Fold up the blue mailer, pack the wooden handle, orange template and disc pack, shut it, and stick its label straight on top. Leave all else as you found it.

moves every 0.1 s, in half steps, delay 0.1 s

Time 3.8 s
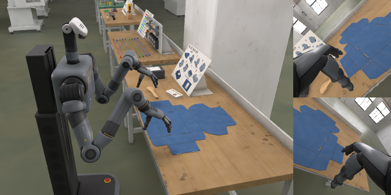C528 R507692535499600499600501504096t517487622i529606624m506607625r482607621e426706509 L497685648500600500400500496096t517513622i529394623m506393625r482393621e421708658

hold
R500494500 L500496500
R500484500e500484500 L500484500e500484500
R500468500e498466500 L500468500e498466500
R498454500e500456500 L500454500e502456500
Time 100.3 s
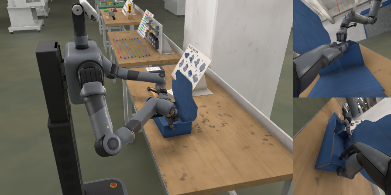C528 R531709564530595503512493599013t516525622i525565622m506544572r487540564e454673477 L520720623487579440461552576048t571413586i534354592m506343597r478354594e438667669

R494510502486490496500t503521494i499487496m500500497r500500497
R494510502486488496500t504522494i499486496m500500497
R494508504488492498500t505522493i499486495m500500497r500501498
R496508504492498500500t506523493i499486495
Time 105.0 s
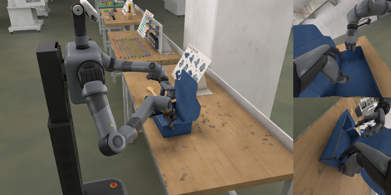C528 R530709562536593489504510599004t515532623i525561623m506545564r486543557e458671476 L528694606500593462445531577040t517492624i527415625m506456575r487460567e434659679

L530484431530478493500i500502500
L530482431530478493500t500495500i499508499m500500499r500500499
L529482435526478493500t500502500i500502500m500500501r500500501
L519490458516484494500t500495500i499506500m500500499r500499500
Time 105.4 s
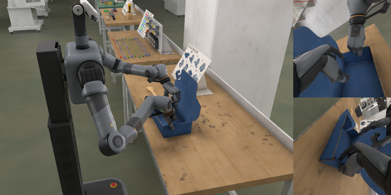C528 R530709562536593489504510599004t515532623i525561623m506545564r486543557e458671476 L534690591509598484434518573032t517487624i527420625m506456574r487460566e444659674

L506498486t500504500i500497500m500500501r500500501
hold
hold
L502542496
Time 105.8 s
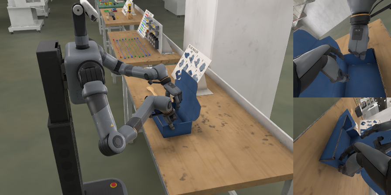C528 R530709562536593489504510599004t515533623i525561623m506545564r486543557e458671476 L536690588511599489431516570035t517489624i527418625m506456575r487460567e448660670

L504584492
R498512498498500502500 L504602488
L504598484
L507586470
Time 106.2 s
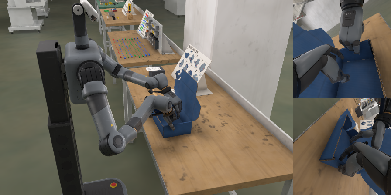C528 R530709562536593489504511599004t515533623i525561623m506545564r486543557e458671476 L536706586511599489431515570036t517490624i527418625m506456575r487460567e446665667

L511568458
Rt506514495 L509538468
hold
L500504498
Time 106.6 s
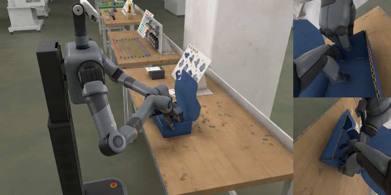C528 R530709562536593489504511599004t515533622i525561623m506545564r486543557e458671476 L538718580511599489431516570035t517490624i526421625m506456575r487460567e447670659

Rt505515495i499492498 Li501495500
Rt505517494i499491497
L500512498i501494500
L500520498
Rt506517494 L500528498i501493501
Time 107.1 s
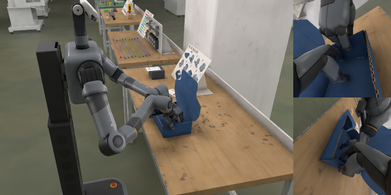C528 R530709562536593489504511599004t515533622i525561623m506545564r486543557e458671476 L538718580512599489431516570035t517490624i526421625m506456575r487460567e447670659

Rt504513496i499493498 L500534498t500501500i501491500
Rt502505499i500498499 L502536498500500500500t500503500i501488500
Rt500499500i500501500 L504534496498500500500t500501500i501489500
L504534494t500506501i502482500
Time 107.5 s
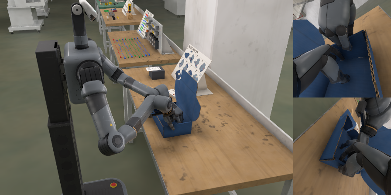C528 R530709562536592488504511599005t514532623i525561623m506545564r486543557e458671476 L538718580512599489431516570036t517491623i526422625m506456575r487460567e447670658

Rt501499499i500501500 L504532492498500498500t500501501i502486500
L504532492t500507501i502479499
Rt501501500 L506532492496500498500t500501501i502482499
Rt501502500 L506532492494500498500t500507500i502475497
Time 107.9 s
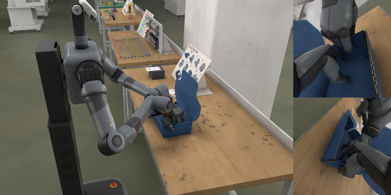C528 R529710562536593488504511599009t514528622i525562623m506545564r486543557e458671476 L538718579512599489431516570037t516492624i526421626m506456575r487460567e448670658

Rt502504500i500499500 L506530492494500496500t500503500i502480497
L506530492t501509500i503473496
Rt502505499 L504530492494500496500t501515499i504466494
Rt502506499 Lt501516499i504464493
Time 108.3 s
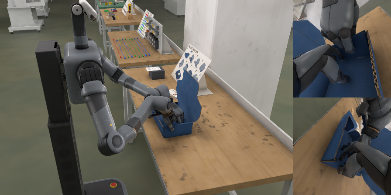C528 R529710562536593488504511599009t514527623i525561623m506545564r486543557e458671476 L539718579513598488431517570040t517494624i527418625m506456575r487460567e448670657

Lt501517498i504464491
Rt503507499 L502532494t500519497i503466489
Lt501518496i503476491
Lt500519496
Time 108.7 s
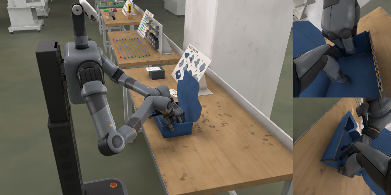C528 R529710561536593488504511599008t515529623i525561623m506545564r486543557e458671476 L540718578513598488431518570050t517497625i528404625m506456575r487460567e448670657

Rt502507498 Lt500521495
Lt500522495
Lt500522494
R504502504 L498530498t500512497i501489497
Rt502507498 L498510500t500504498i500500499
Rt501507498 L500488504t500500499i500503500
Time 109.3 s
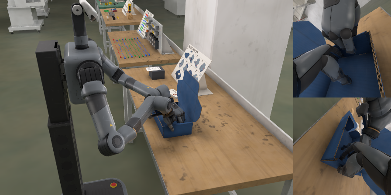C528 R529710561536593488504512599007t515529622i525561623m506545564r486543557e458671476 L540718578513598487431518570051t517499624i528406625m506456575r487460567e448670657

Rt501508498 L496460522502504502500t500487501i499515501m500500498r500500499
L489436542506508506500t501471500i498528499m500500497r500500497
Rt500502500 L487426540508506506500t499500500i500499500m500499500r500499500
L495424524508504506500t500510499m500500501r500500501
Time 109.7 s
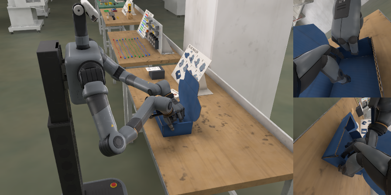C528 R530711562535593488504511599001t516536621i525561623m506545564r486543557e458671476 L539710583510599489433515572034t517489624i527420626m506456574r487460566e449666662

Rt499498500 L502440510506514506500t499521499i502478500m500500502
Rt499498500 L508460502504526504500t500514499i501487499
R500502498t499496501 L510476498504534502500
Rt499496501 L510488494504536502500
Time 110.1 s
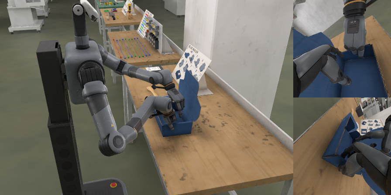C528 R530710562535593488504511599002t516535621i525561623m506545564r486543557e458671476 L539698586506600493440510580055t516502624i528405625m506456575r487460567e454658667

Ri500499500 L510494494504536502500i500499500
L510494492504536502500
L514494486502534502500
L519496476502532502500
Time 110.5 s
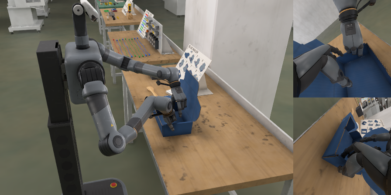C528 R530710562535593488504511599006t515531622i525561623m506545564r486543557e458671476 L541695585503600494464507593060t517506623i528402625m506456575r487460567e462651664

L521506456502520502500
L523518437
L518540430
L509552438500500498500
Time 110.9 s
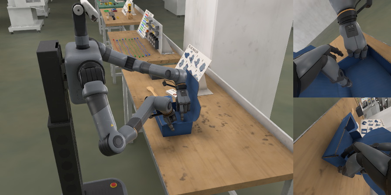C528 R530711562535593488504511599006t515531622i525561623m506545564r486543557e458671476 L546697575501600495479505598060t517506623i528402625m506456575r487460567e471649654

L503538462
hold
hold
hold
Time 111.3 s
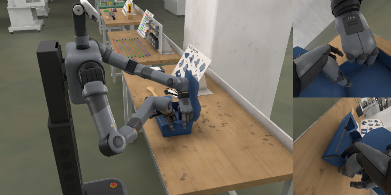C528 R530711561535593488504511599006t515531622i525561623m506545564r486543557e458671476 L547704567501600495479505598060t517506623i528402625m506456575r487460567e473651646

Rt500497501i500501501m500499502r500499502
Rt501496501i500504501m500499506r500499505
Rt502497502i500504502m500499511r500498510 L500508506500502500500
L498524516500506500500
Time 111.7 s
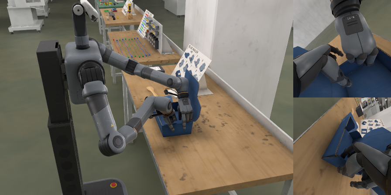C528 R530711562535593488504511599008t515529623i525562624m506544566r487542559e458671476 L547704567502600495479505598060t517506623i528402625m506456575r487460567e473651646

Rm500500502 L498532520500506500500
Rm500501503 L498530514500504500500
Rm500501504 L500524510
L498528512
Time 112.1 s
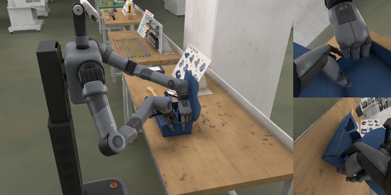C528 R530710562535593488504511599011t517527624i525565625m506544572r487540567e458671476 L546709570502600494482506598060t517506623i528402625m506456574r487460567e472653646

Rm500500504 L498530512
hold
hold
R504506502
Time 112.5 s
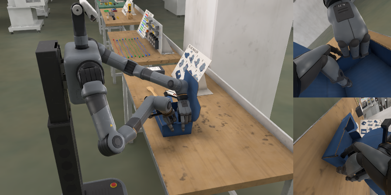C528 R529710561536593488504511599010t517527624i525565625m506544575r487540567e458671476 L546709570503600494483507598060t517506623i528402625m506455573r487460567e471653647

hold
L498530512m500501503
L498534512m500502503
L498536512
L498538512m500502503
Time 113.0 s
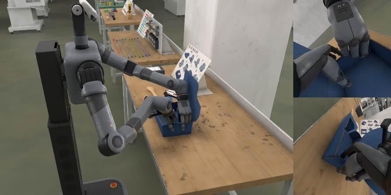C528 R529710561536593488504511599010t517527624i525565625m506543575r487540567e458671476 L546709570504600493483508598060t517506623i528402625m506455574r487460567e471653647

L498540512m500502503
R504506500 L498540512m500502504
Rm500501501
hold
hold
